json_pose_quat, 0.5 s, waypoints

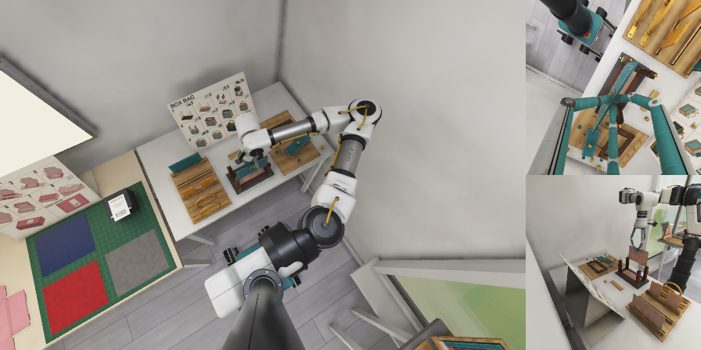R 411 -197 217, -1 1 -100, 100 0 -1, 4, tips 0 -8 199, 7 4 199, -8 4 199. Base. Camera 27 -37 1147, 31 -18 -93, -50 -87 0
{"arm": {"position": [0.411, -0.197, 0.217], "rotation": [0.009, -0.706, -0.708, -0.001], "gripper": 0.004, "thumb": [0.000, -0.008, 0.199], "index": [0.007, 0.004, 0.199], "middle": [-0.008, 0.004, 0.199]}, "base": [0.000, 0.000, 0.000]}

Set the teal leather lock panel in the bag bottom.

{"arm": {"position": [0.411, -0.197, 0.161], "gripper": 0.000, "thumb": [0.000, 0.002, 0.195], "index": [0.004, -0.004, 0.196], "middle": [-0.004, -0.004, 0.197]}, "base": [-0.001, 0.000, 0.000]}
